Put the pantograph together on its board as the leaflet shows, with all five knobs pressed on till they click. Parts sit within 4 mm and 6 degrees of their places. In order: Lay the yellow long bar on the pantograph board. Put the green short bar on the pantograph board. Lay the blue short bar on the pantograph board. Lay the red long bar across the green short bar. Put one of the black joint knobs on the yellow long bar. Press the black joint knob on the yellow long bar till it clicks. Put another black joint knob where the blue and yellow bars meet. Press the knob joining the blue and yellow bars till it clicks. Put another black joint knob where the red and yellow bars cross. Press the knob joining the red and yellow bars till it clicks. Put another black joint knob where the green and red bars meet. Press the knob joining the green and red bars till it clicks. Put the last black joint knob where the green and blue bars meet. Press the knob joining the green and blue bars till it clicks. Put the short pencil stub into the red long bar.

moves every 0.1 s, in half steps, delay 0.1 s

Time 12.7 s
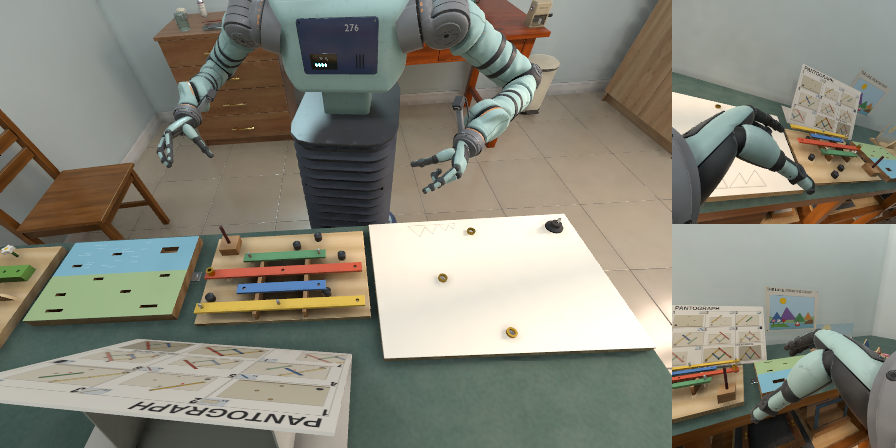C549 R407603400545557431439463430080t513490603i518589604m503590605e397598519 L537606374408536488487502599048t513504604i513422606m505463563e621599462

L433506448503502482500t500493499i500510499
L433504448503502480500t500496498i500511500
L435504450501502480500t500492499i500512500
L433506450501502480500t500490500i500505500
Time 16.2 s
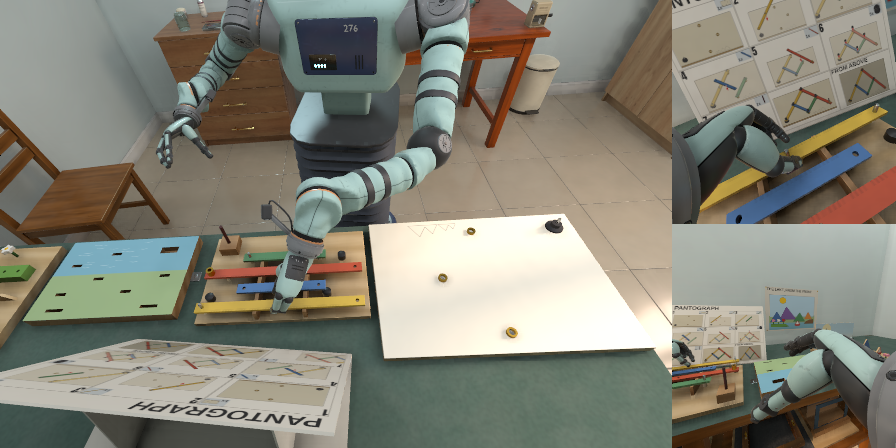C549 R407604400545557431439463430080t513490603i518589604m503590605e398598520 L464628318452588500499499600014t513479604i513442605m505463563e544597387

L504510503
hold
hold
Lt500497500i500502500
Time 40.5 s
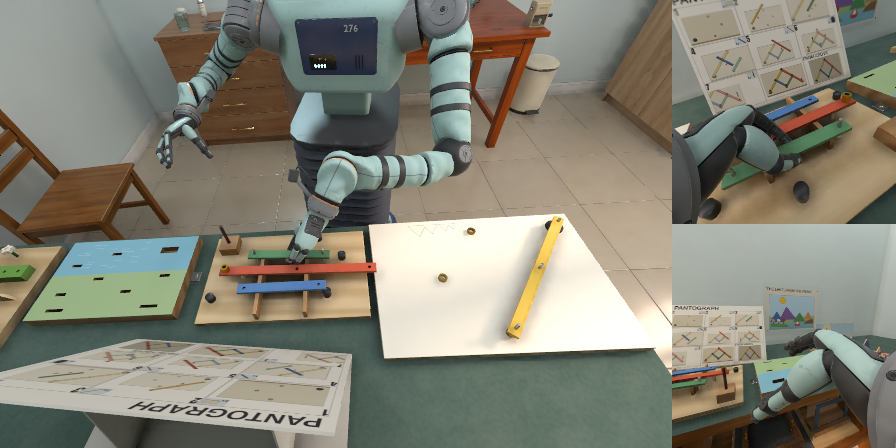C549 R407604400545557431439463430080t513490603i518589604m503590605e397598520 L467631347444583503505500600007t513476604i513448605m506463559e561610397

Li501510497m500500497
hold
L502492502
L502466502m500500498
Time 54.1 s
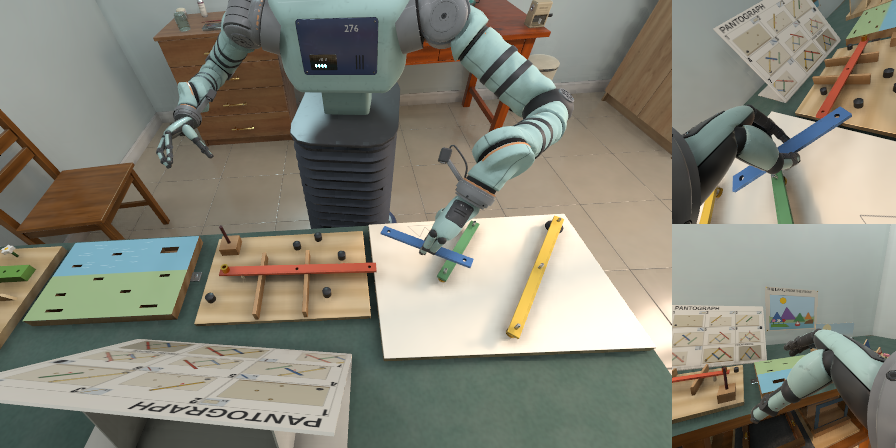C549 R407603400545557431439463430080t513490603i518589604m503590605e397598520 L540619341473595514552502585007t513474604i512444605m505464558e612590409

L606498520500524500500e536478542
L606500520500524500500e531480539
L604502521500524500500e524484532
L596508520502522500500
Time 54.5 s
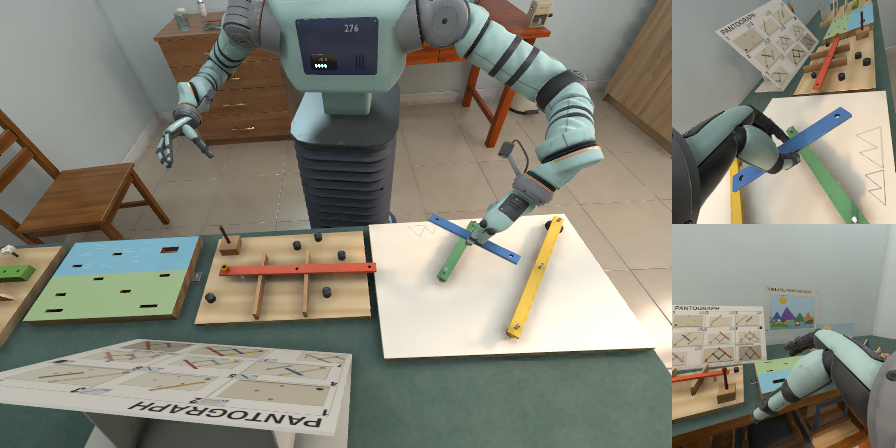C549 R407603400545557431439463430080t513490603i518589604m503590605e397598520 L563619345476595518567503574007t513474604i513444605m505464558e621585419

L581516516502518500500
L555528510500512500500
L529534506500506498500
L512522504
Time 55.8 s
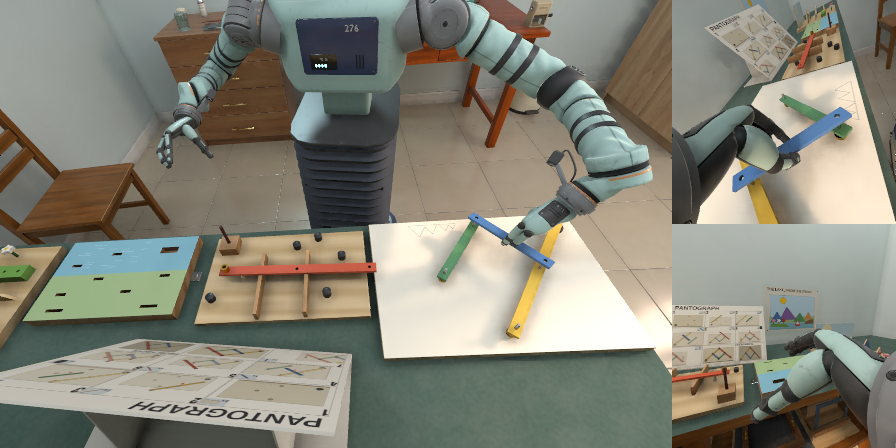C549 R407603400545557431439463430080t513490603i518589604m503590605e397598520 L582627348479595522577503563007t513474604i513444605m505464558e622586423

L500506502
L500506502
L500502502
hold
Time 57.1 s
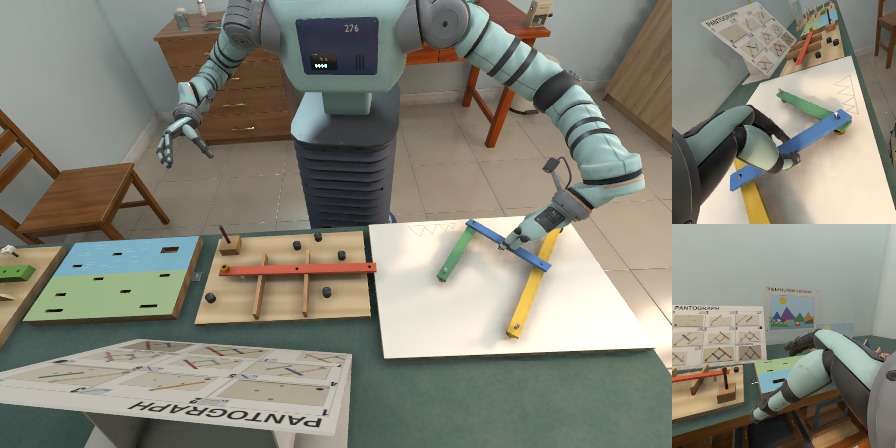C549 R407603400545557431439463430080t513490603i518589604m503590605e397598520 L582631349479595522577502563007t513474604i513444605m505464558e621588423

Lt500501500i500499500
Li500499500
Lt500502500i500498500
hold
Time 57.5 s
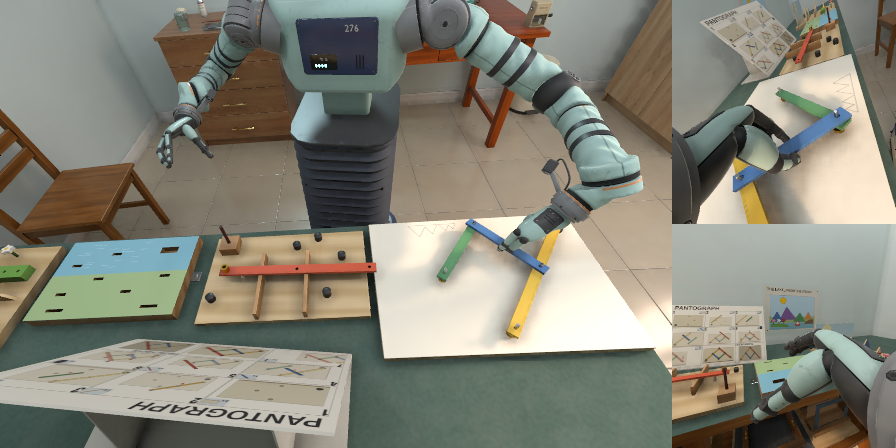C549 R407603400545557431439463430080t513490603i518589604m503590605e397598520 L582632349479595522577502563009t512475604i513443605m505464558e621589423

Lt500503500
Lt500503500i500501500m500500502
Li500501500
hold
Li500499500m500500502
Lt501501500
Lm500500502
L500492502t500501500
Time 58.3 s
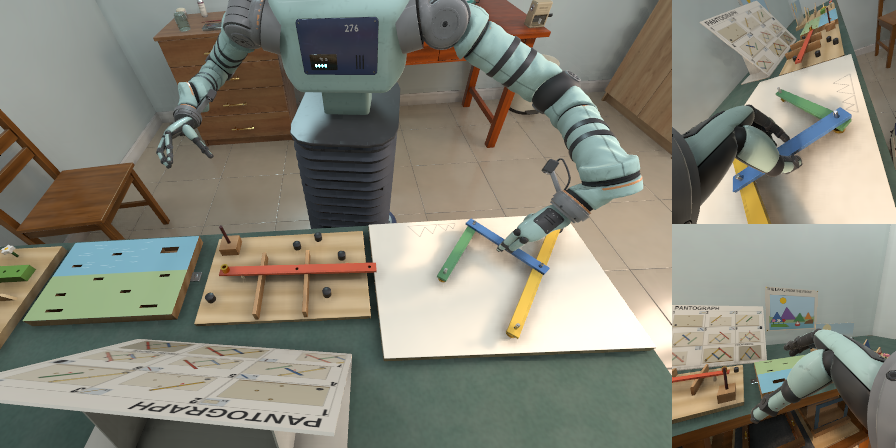C549 R407603400545557431439463430080t513490603i518589604m503590605e397598520 L582632349479595522577503563013t513479604i513441605m505464561e621589423

L500464502i500501500
L494438501
L466438499502494502500
L436450497503486505500
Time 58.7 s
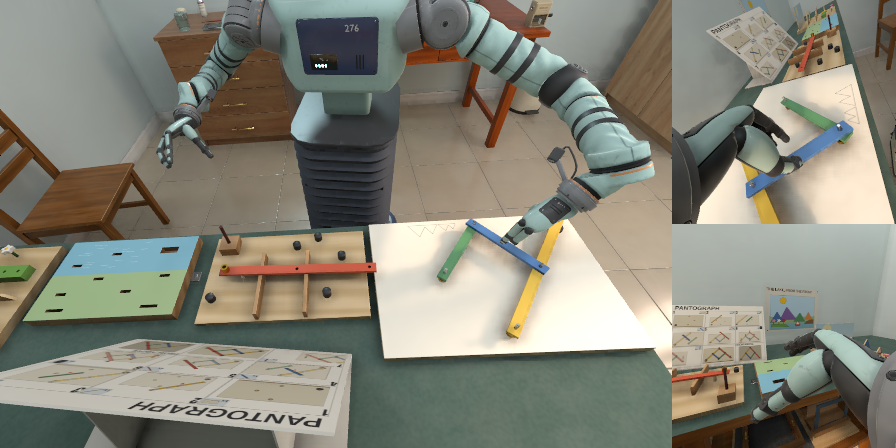C549 R407603400545557431439463430080t513490603i518589604m503590605e397598520 L581623348478595522577503564014t513479604i513442605m505464562e623585423

L416468494503480505500
L404484492503478507500
L398494491503476507500e477524476
L396496491503476507500
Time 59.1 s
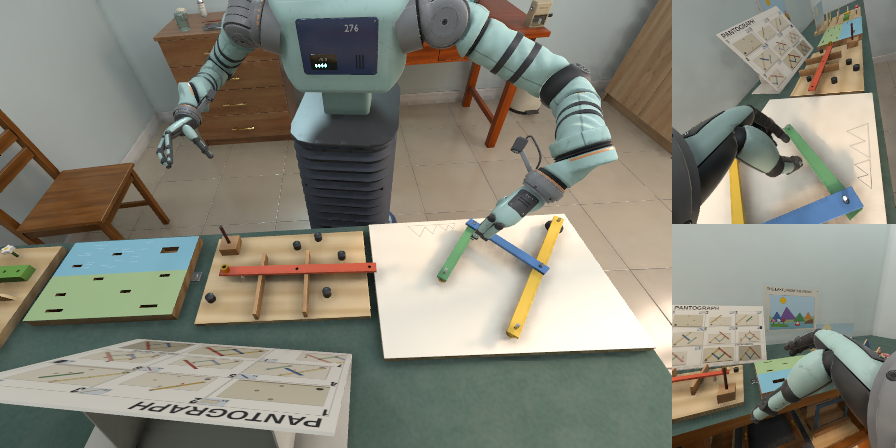C549 R407603400545557431439463430080t513490603i518589604m503590605e397598519 L561618346472594521566503575014t513479604i513442605m505464562e622584420

L396496491503476507500
L396498493503476507500
L394498492501476508500e455532461
L394496490501476508500e445538460
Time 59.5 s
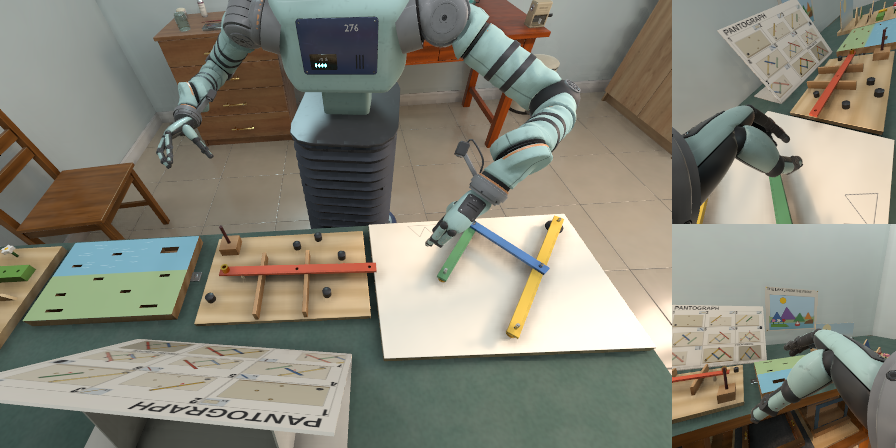C549 R407603400545557431439463430080t513490603i518589604m503590605e397598520 L538617344464592518552503586014t513479604i513442605m505464562e615588412

L396496491503476507500e437536458
L398498493503476507500e431534457
L396498493501476506500e423536460
L396498491501476506500e415534461
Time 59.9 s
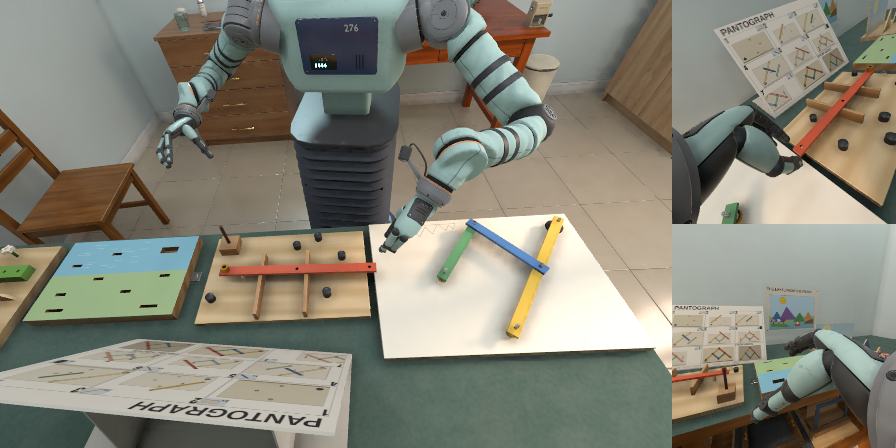C549 R407604400545557431439463430080t513490603i518589604m503590605e397598520 L515617342457589513535503593014t513479604i513442605m505464562e602596403

L396496491503476507500e408530466
L396498493503476507500
L398500493503476505500
L400502493503476505500
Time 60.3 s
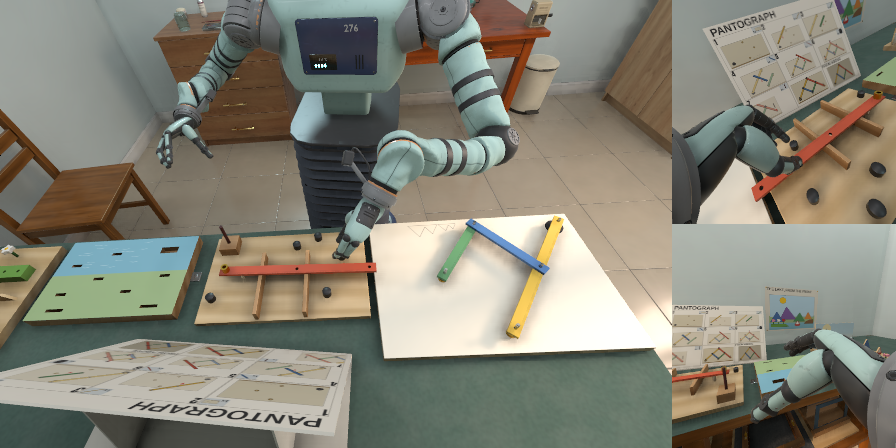C549 R407603400545557431439463430080t513490603i518589604m503590605e397598520 L491617340451587508518502598014t513479604i513442605m505464562e582602395

L408508494501478506500
L420518494501480504500
L448530496500486502500
L476536500
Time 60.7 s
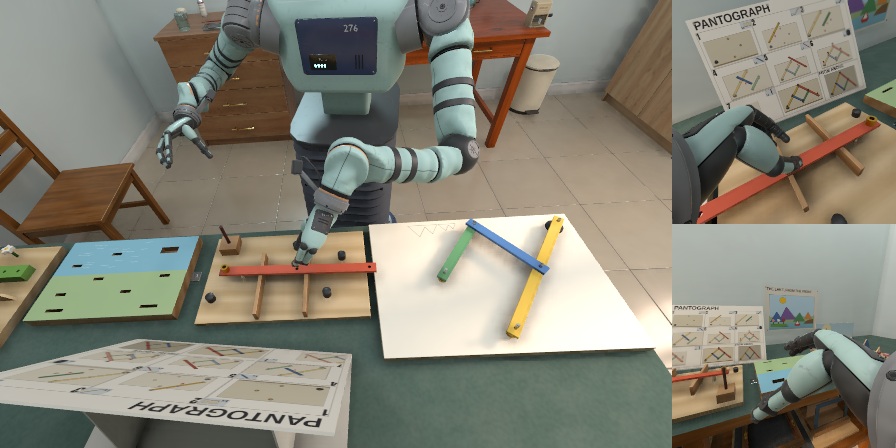C549 R407604400545557431439463430080t513490603i518589604m503590605e398598520 L472620338447585502503500600014t513479604i513442605m505464562e562605393

L494524501500498502500
L502508502
hold
hold
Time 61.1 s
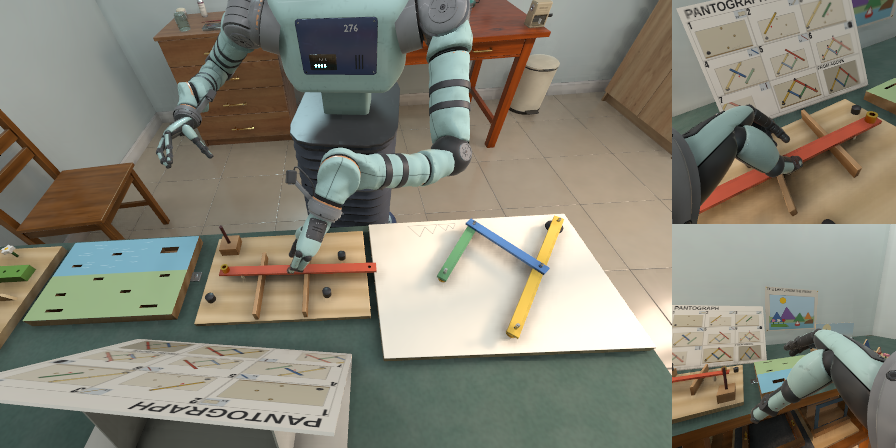C549 R407603400545557431439463430080t513490603i518589604m503590605e398598520 L470625338447585501501500600014t513479604i513442605m505464562e559607394

L502512500500498500500
L504526501
L504526501
L504522501
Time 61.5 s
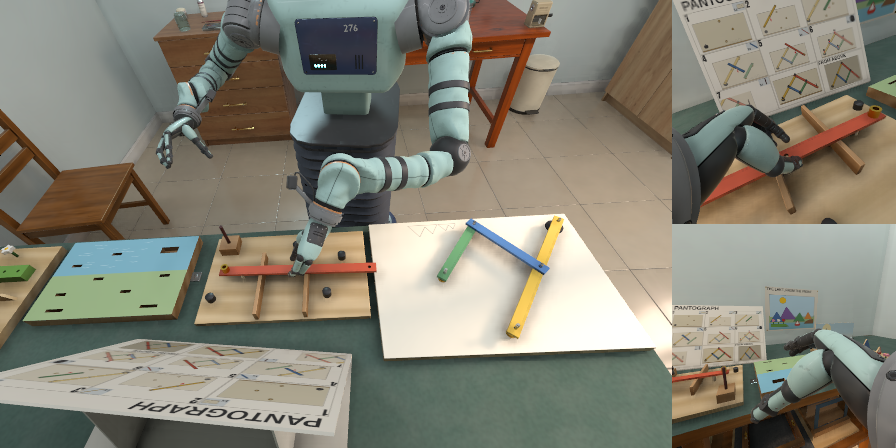C549 R407604400545557431439463430080t513490603i518589604m503590605e397598520 L470629338447585500501500600014t513479604i513442605m505464562e559608395

L502512500
hold
hold
L502496502t500498500i500503500
Lt500495500i500505500
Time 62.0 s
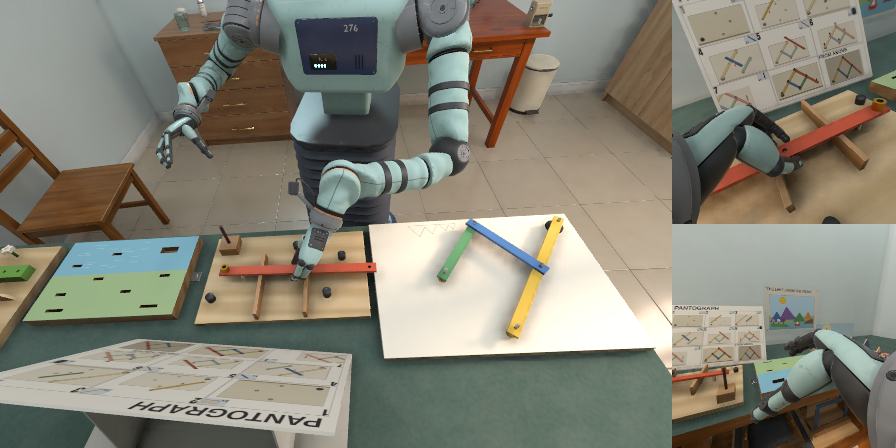C549 R407604400545557431439463430080t513490603i518589604m503590605e397598520 L470631338447585500501500600014t513479604i513442605m505464562e559609396

Li500505500
Lt500496500i500505500
Lt500501500i500501500
Lt501496499i501505499m500500499
Lt501492498i501509497m500500497
Lt501490498i501509497
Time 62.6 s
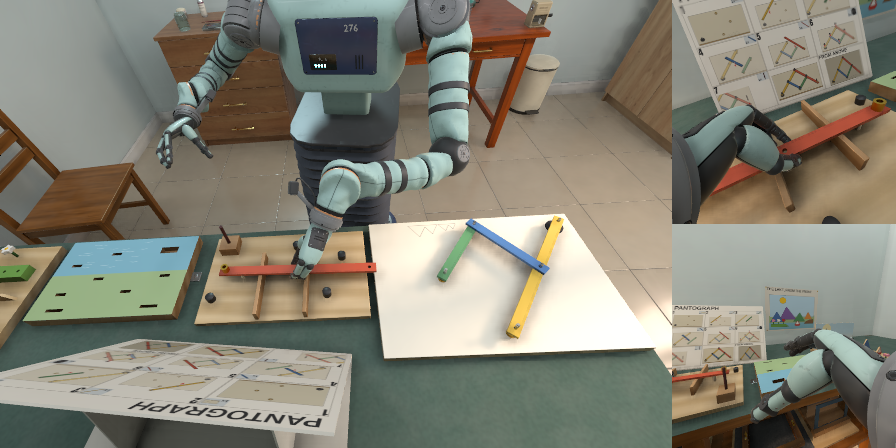C549 R407604400545557431439463430080t513490603i518589604m503590605e397598520 L470631338447585500501500600008t513476604i513447606m505464562e559609396

Lt500490497i501510497m500500497
Lt501490497m500500497
hold
Lm500500497
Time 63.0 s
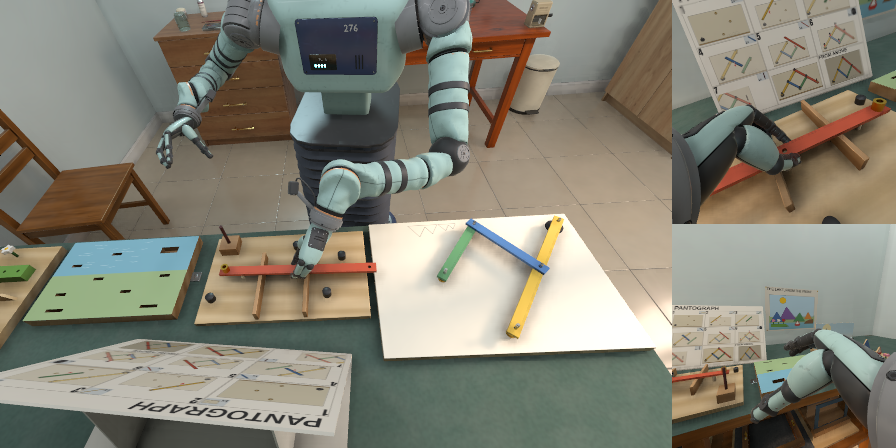C549 R407604400545557431439463430080t513490603i518589604m503590605e397598520 L470631338447585500501500600007t513475604i513448605m506464558e559609396

hold
L502492502
L502466502m500500498
L502438500
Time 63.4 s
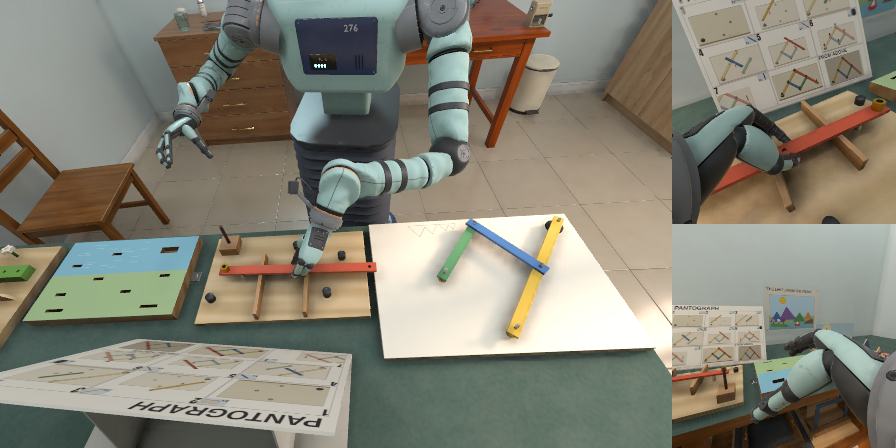C549 R407604400545557431439463430080t513490603i518589604m503590605e397598520 L470630338447585500501500600007t513475604i513447605m506464556e559609396

L502434500e497478479
L502446502m500499498
L504466503
hold
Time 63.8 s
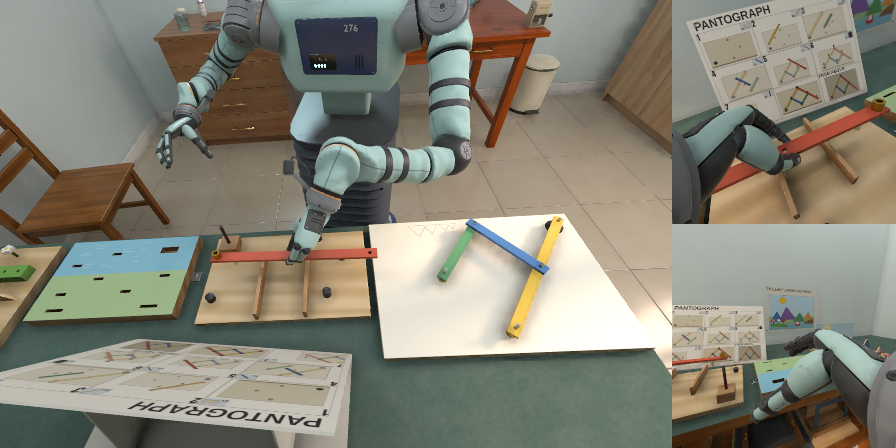C549 R407604400545557431439463430080t513490603i518589604m503590605e397598520 L470618338447585500501500600007t513475604i513447605m506463554e558605393

hold
hold
L538498500500512500500
L577498497498526500500
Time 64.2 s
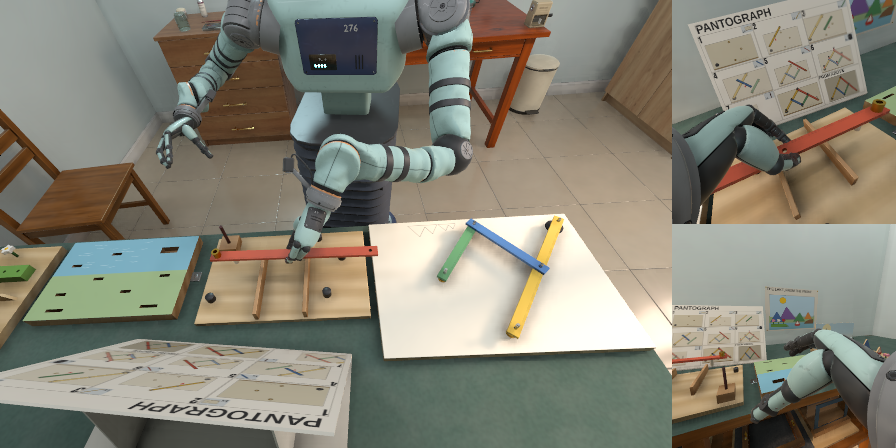C549 R407604400545557431439463430080t513490603i518589604m503590605e397598520 L471618338447585501502500600007t513475604i513447605m506462553e558605392

L598498496498532502500
L604498495500534502500
L604498495500534500500
L604498495500534500500
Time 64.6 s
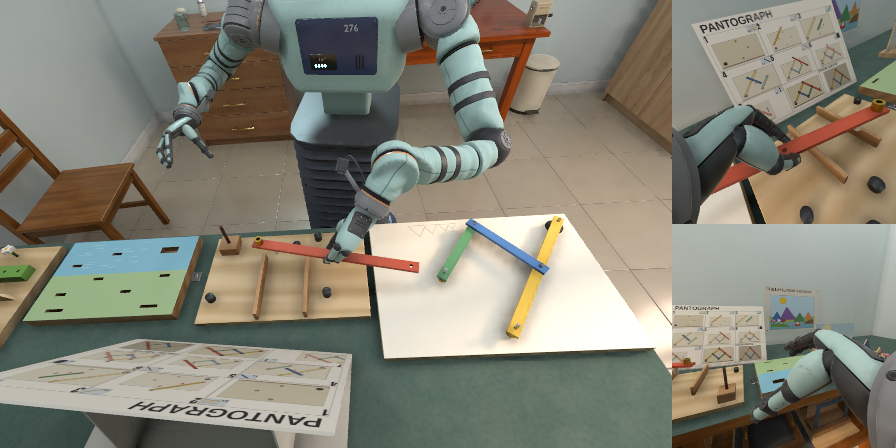C549 R407603400545557431439463430080t513490603i518589604m503590605e397598520 L492618337448585513525501597007t513475604i513447605m506462553e578603394

L604498495500536500500
L604498495500536500500
L602498497500534502500
L602498497500534502500
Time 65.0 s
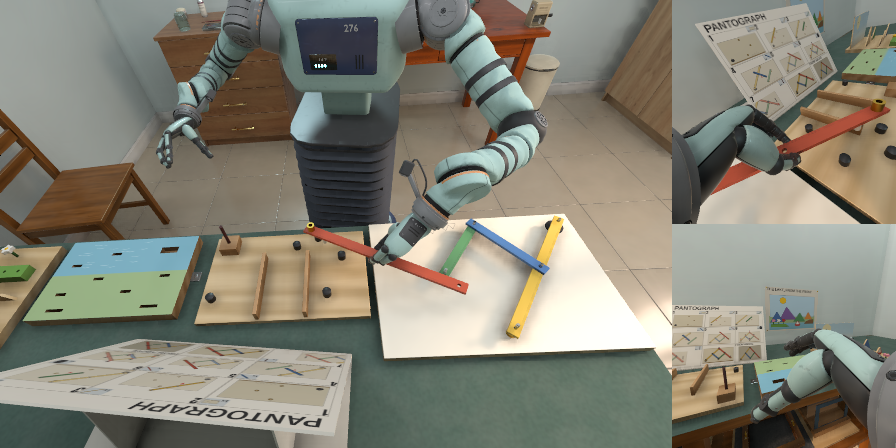C549 R407603400545557431439463430080t513490603i518589604m503590605e397598520 L515618336454585525549501587007t513475604i513447605m506462553e595596397

L600498495500534500500
L598502496500534500500
L587508497500530500500
L575516497500526500500
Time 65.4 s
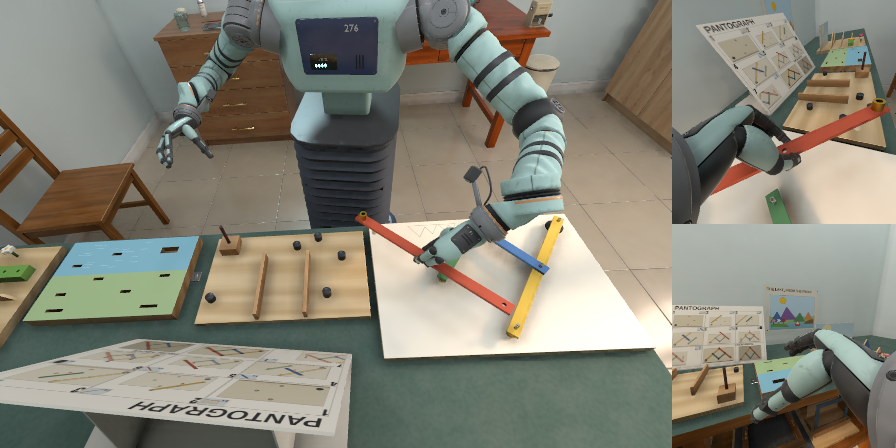C549 R407603400545557431439463430080t513490603i518589604m503590605e397598520 L536619335461585536569502572007t513475604i513447605m506462553e602591400

L549526499500518500500t500491498
L524532502
L510520501500502498500
L504506503
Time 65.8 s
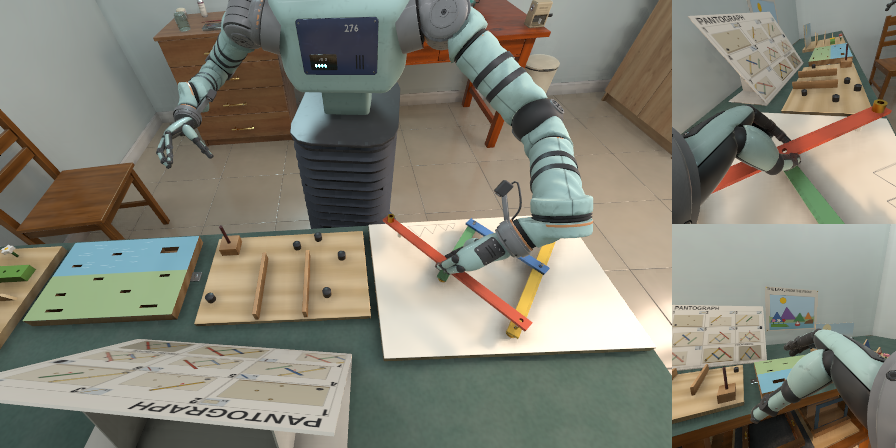C549 R407603400545557431439463430080t513490603i518589604m503590605e397598520 L546626334465585540576502564007t512475604i513448605m506462553e602592400

L500498502
hold
hold
hold
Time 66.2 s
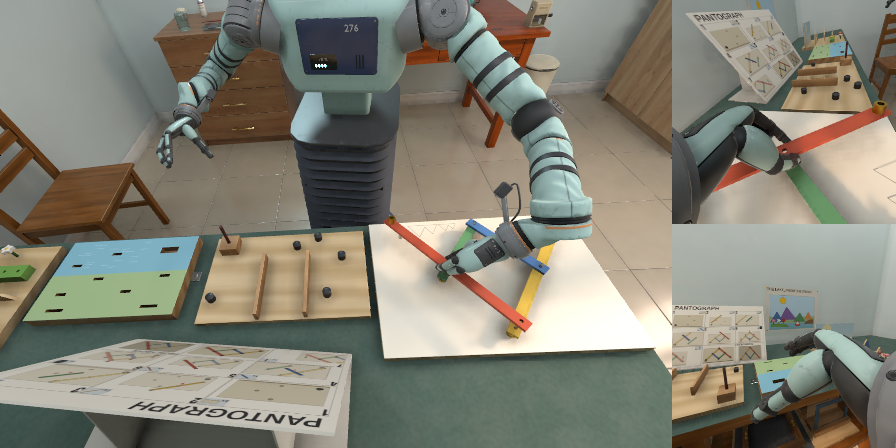C549 R407603400545557431439463430080t513490603i518589604m503590605e397598520 L546626334465585540577501564007t512475604i513448605m506462553e602592400

L500500502502498498500
L500502500505498497500
L500502500503498496500
L500502502
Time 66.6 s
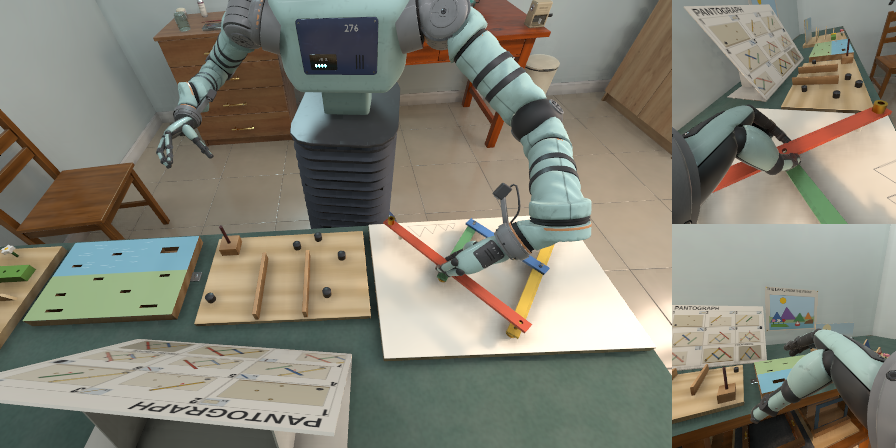C549 R407603400545557431439463430080t513490603i518589604m503590605e397598520 L546627334466585541576498565007t512475604i513448605m506462553e602591399

L500504502
L502508502
hold
hold
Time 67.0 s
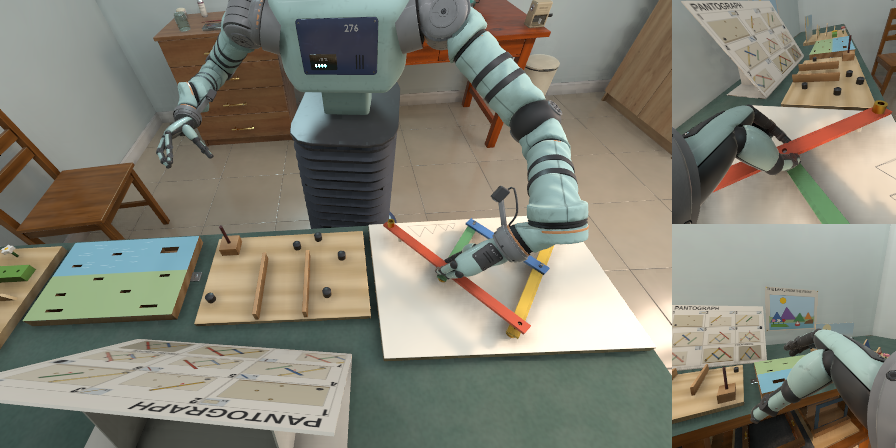C549 R407603400545557431439463430080t513490603i518589604m503590605e397598520 L546629334467585541576498565007t512475604i513448605m506462553e601592399

hold
L500502502
L500506502t501493498i501507498
L500504502t500498499i500502499
Lt500501500i500499500
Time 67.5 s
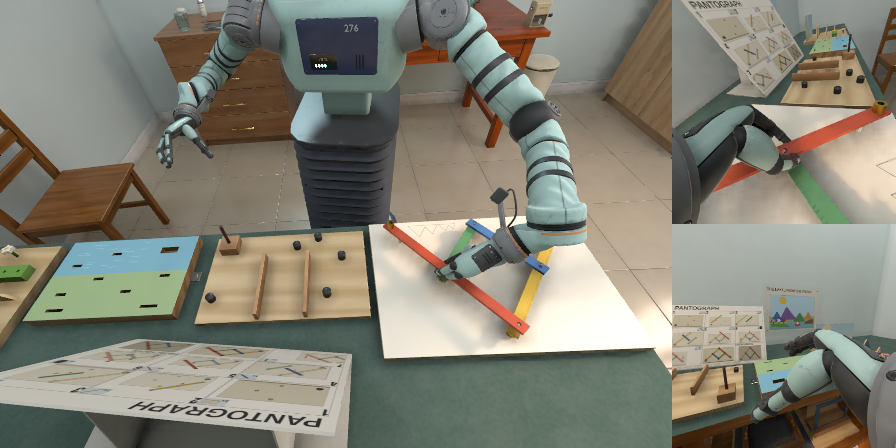C549 R407603400545557431439463430080t513490603i518589604m503590605e397598520 L546630334467585541576498565008t512475604i513447605m506462553e601593399

Lt500501500i500499500
Lt500502500i500498500
Lt500502500i500498500
Lt500503500i500497500
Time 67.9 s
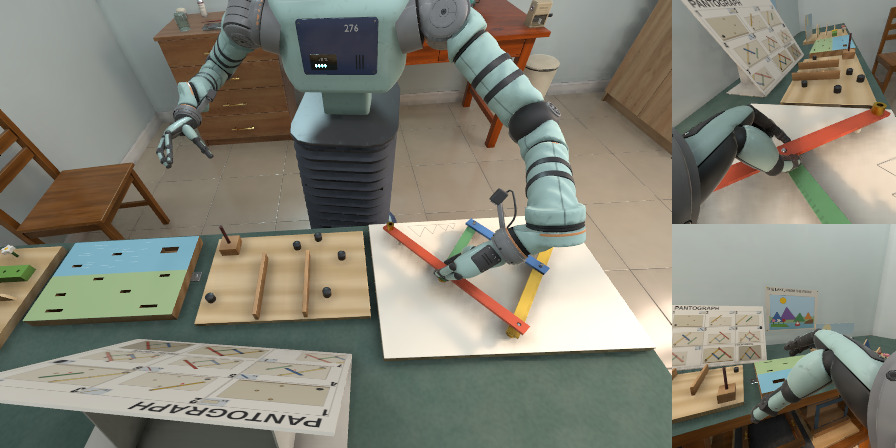C549 R407603400545557431439463430080t513490603i518589604m503590605e397598520 L546630334467585541576498565010t512477604i513446605m506462553e601593399

Lt501502500i500497500m500501504
Lm500500505
Lm500500505
Lm500500505
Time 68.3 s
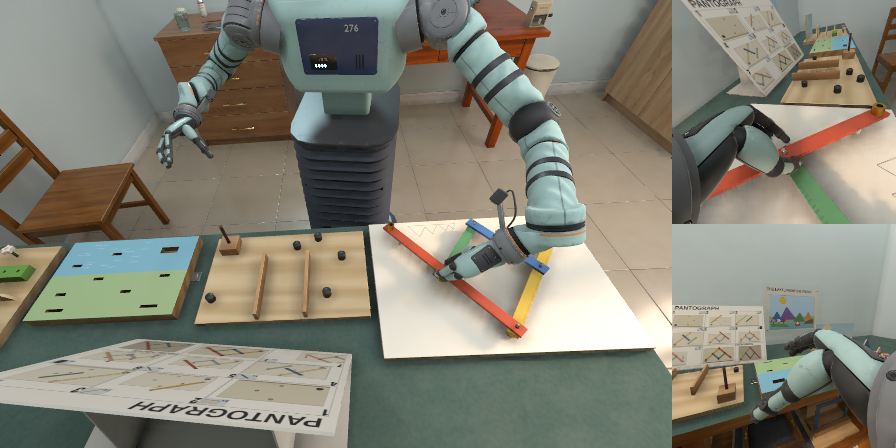C549 R407603400545557431439463430080t513490603i518589604m503590605e397598520 L546630334467585541576498565014t512480604i513442605m506463556e601593399

Lm500500504
Lm500501503
Lm499500502
hold
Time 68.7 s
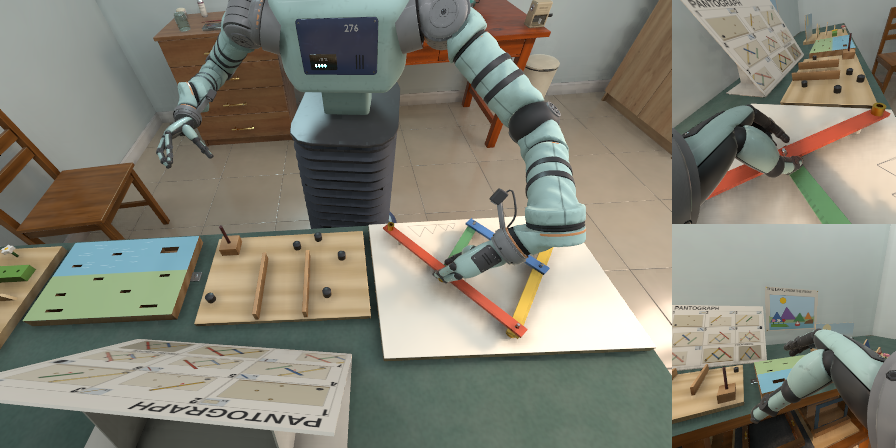C549 R407603400545557431439463430080t513490603i518589604m503590605e397598520 L546630334467585541576498565014t513480604i513442605m506464561e601593399

L500492502t500501500i500499500
L500464502m500500501
L494436501500498500500
L466438497502486502500
L436454495501472504500e494504497
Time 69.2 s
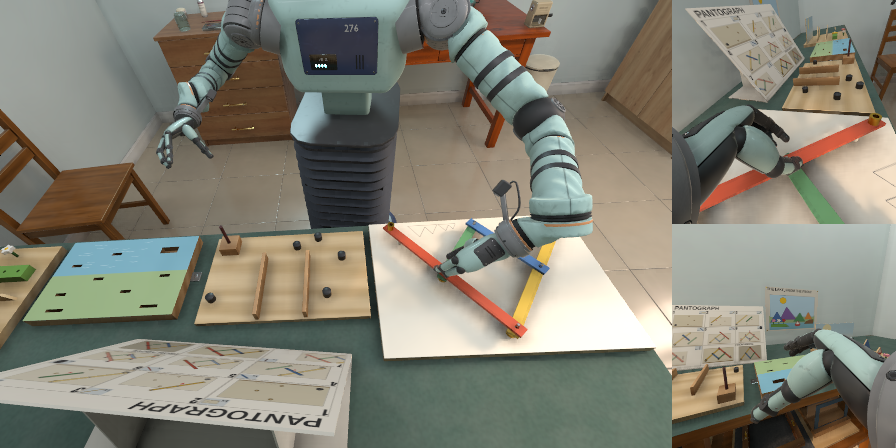C549 R407603400545557431439463430080t513490603i518589604m503590605e397598520 L545623334467585541575498566015t513480604i513441605m505464562e603590399

L422476493501466506500
L414494491501464508500
L412502491501462506500
L414504491501462506500
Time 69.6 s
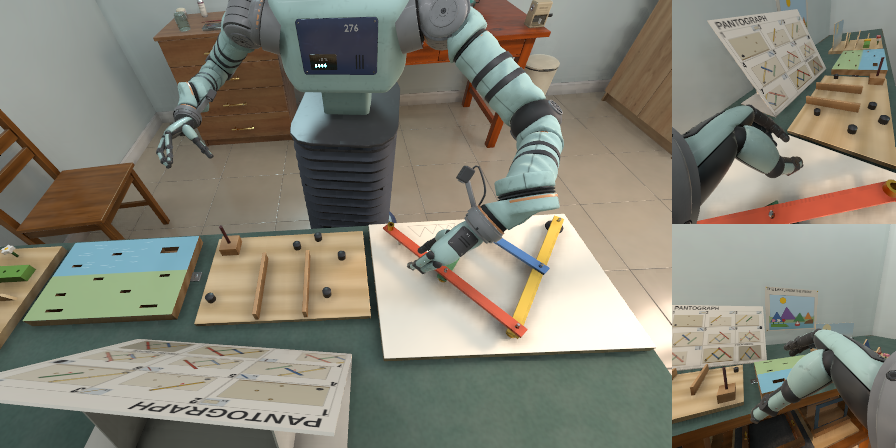C549 R407603400545557431439463430080t513490603i518589604m503590605e397598520 L528618332455583532558500582015t513481604i513441605m505464562e600592398

L414504493501462508500
L414504493501462506500
L412506493501462506500e441534489
L412512491501462506500e428542493
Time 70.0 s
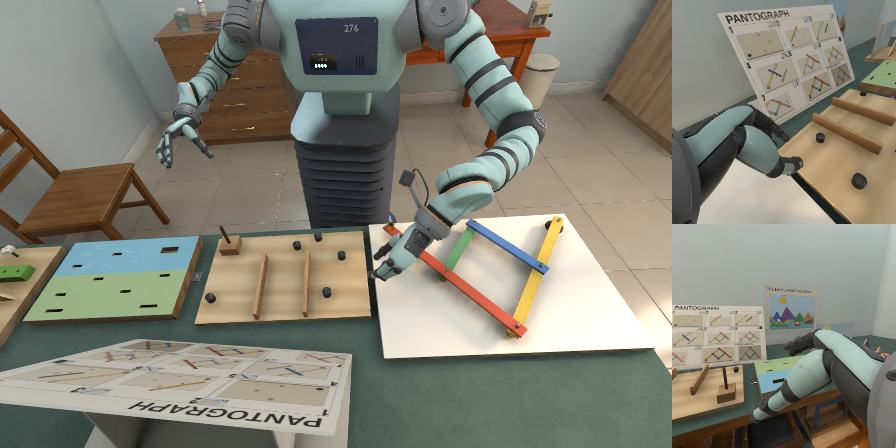C549 R407603400545557431439463430080t513490603i518589604m503590605e397598520 L509619329443580519532500595016t513481604i513441605m505464562e592596396

L420524492501464506500
L432536494499468504500
L456544497500480502500
L482544501500490502500
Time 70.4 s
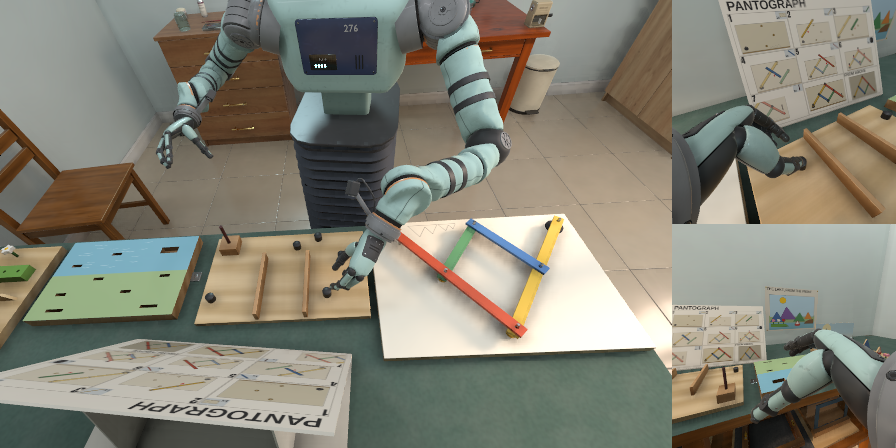C549 R407604400545557431439463430080t513490603i518589604m503590605e397598520 L491624327437577504507500600016t513481604i513441605m505464562e577605395

L496528501
hold
hold
L502498502
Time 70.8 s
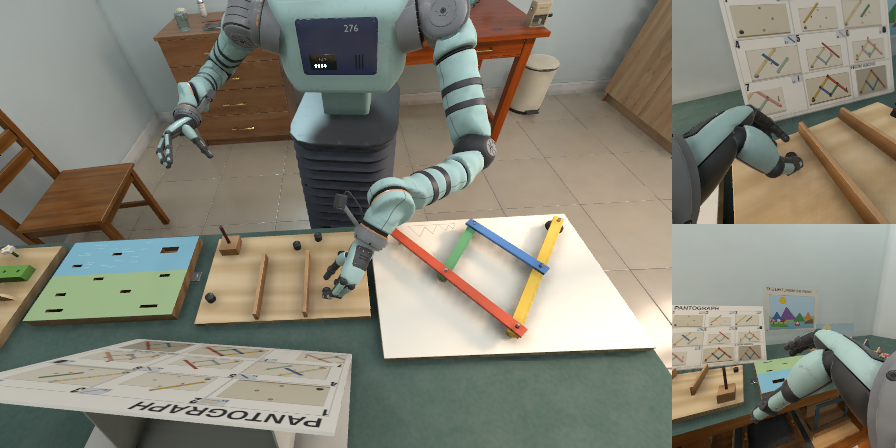C549 R407603400545557431439463430080t513490603i518589604m503590605e397598520 L488630327436577502503500600016t513481604i513441605m505464562e573608397

L502500502
L502512500
L502522500
L502524500
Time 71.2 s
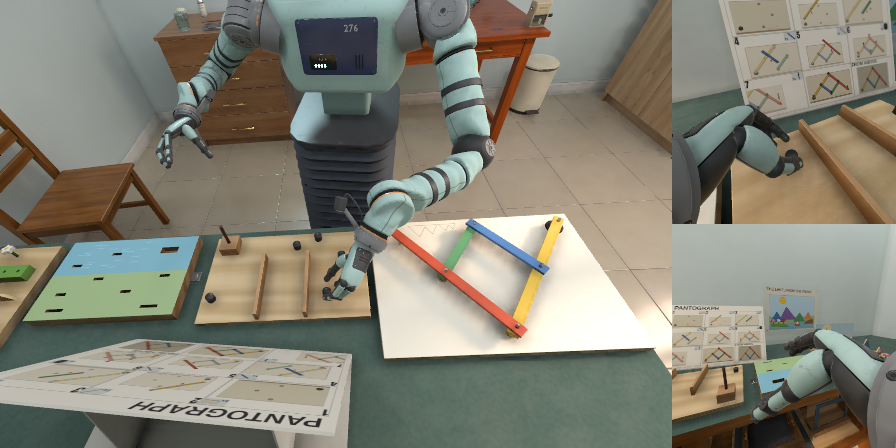C549 R407603400545557431439463430080t513490603i518589604m503590605e397598520 L488633327436577502503500600016t513481604i513441605m505464562e573609398

L504522501
L502510502
L502500502
hold
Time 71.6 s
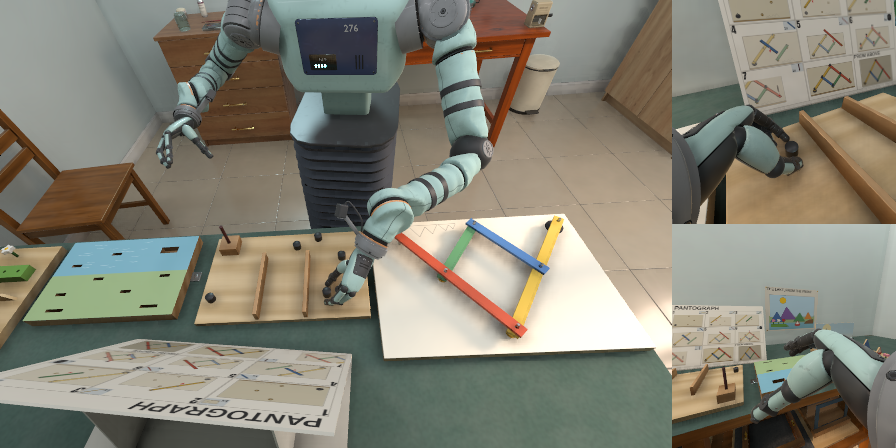C549 R407603400545557431439463430080t513490603i518589604m503590605e397598520 L488637327436577502503500600015t513481604i513441605m505464562e572610399

Lt500498500i500503500
Lt500495500i500505500
Li500505500
Li500506500
Lt500497500i500506500
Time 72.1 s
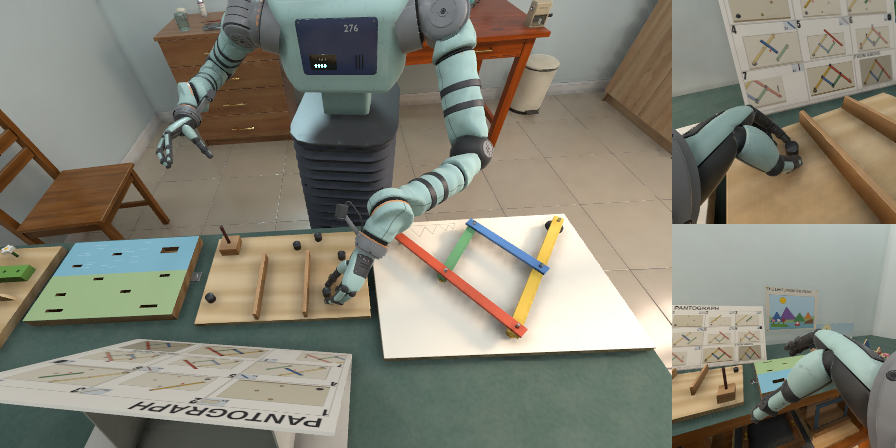C549 R407603400545557431439463430080t513490603i518589604m503590605e397598520 L488637327436577502503500600010t513477604i513444606m505464562e572610399

Lt500497500i500506500
Lt500497500i501506500
Lt500498499i501505498
Lt500493498i501508497m500500498
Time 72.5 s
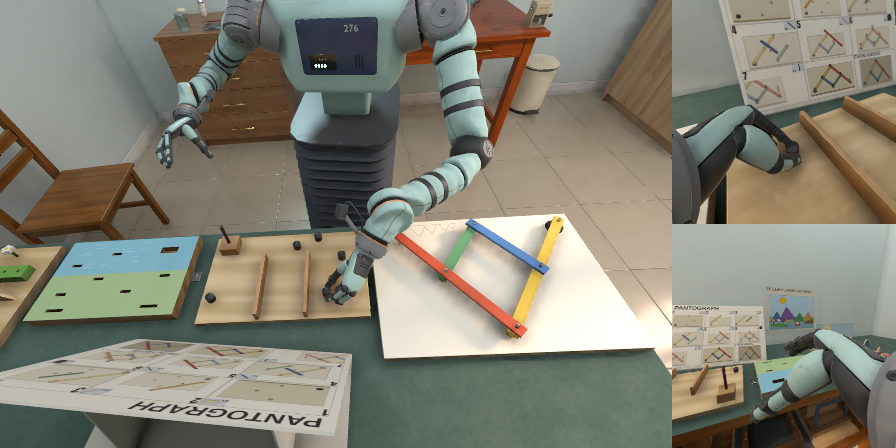C549 R407603400545557431439463430080t513490603i518589604m503590605e397598520 L488637327436577502502500600007t513476605i513449606m505464562e572610399

Lt500495499i500505498m500500497
Lt500496499i500502499
Lm500500497
Lm500500497
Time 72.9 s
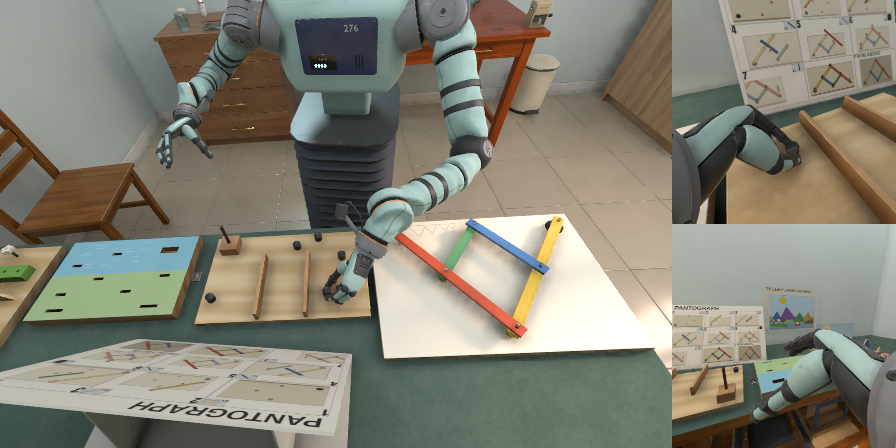C549 R407603400545557431439463430080t513490603i518589604m503590605e397598520 L488637327436577502503500600006t513476604i513450605m505463560e572610399

hold
hold
L502468500
L502440502
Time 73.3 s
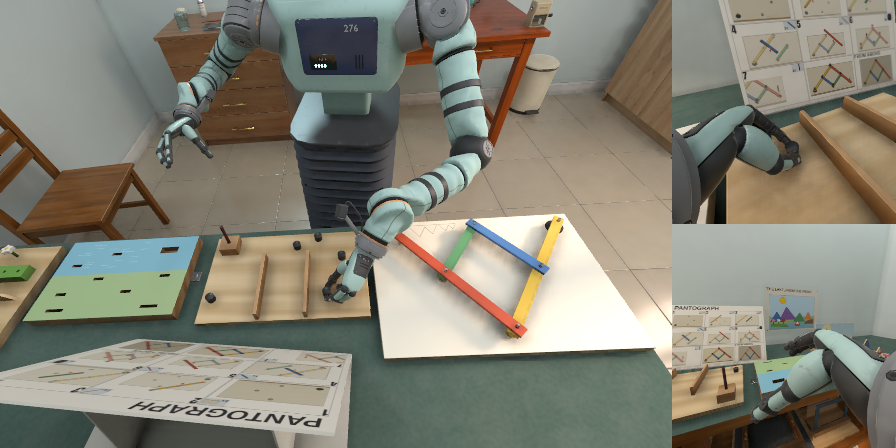C549 R407604400545557431439463430080t513490603i518589604m503590605e397598520 L488636327436577502502500600006t513475604i513449605m505463557e572610399

L500440502
L500452502
L502470502
hold
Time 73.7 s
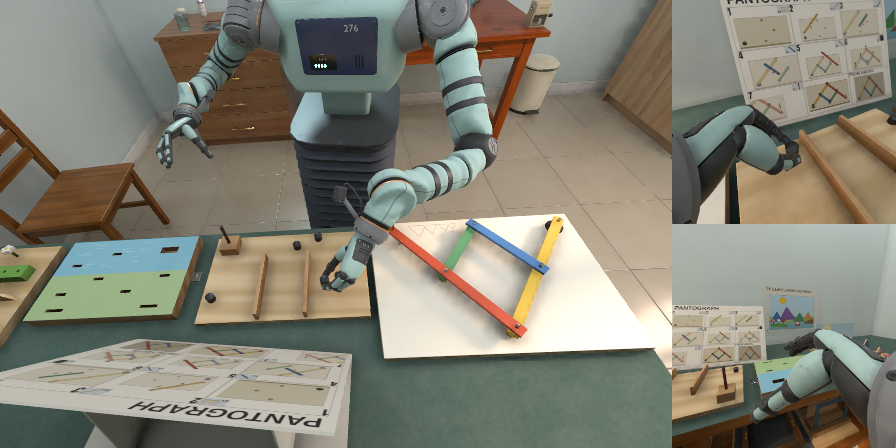C549 R407603400545557431439463430080t513490603i518589604m503590605e397598520 L488625327436577501502500600006t513475604i513449605m505463557e573607396

hold
hold
L535490511500494500500
L569484522500486500500
L591482530500482500500t501496499i501504499
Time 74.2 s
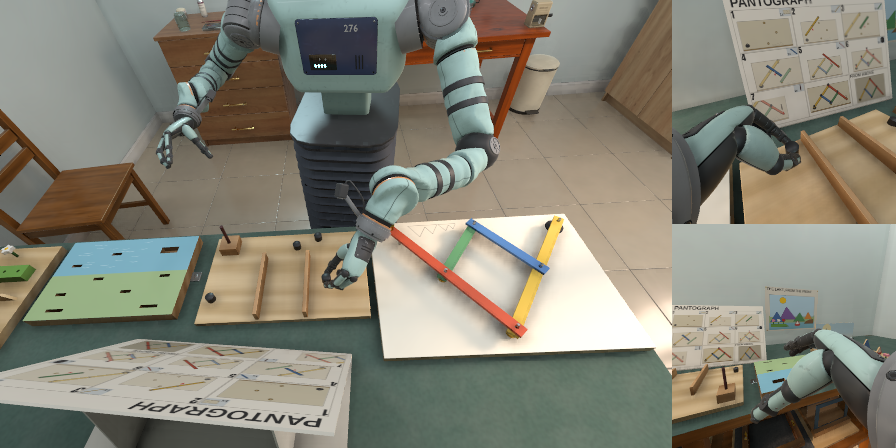C549 R407604400545557431439463430080t513490603i518589604m503590605e397598520 L491624327436577500500500600006t513475604i513449605m505463557e576607397

L598484533500482500500t501495499i501505499m500500499
L598484533500482500500i501506498m500500498
L598486533500480498500t501493498i501507498
L598490533500480498500i501508497m500500498e571492553
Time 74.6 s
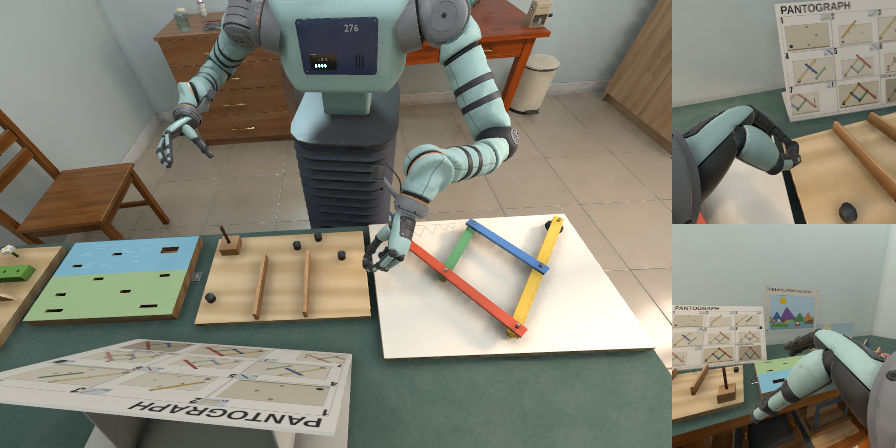C549 R407603400545557431439463430080t513490603i518589604m503590605e397598520 L512620333436577491486500599006t513475604i513449605m505463556e591609407

L600492533500480500500t501491498m500500498
L600496533500480500500
L600498533500480500500m500499498
L600498533500480500500i501508498
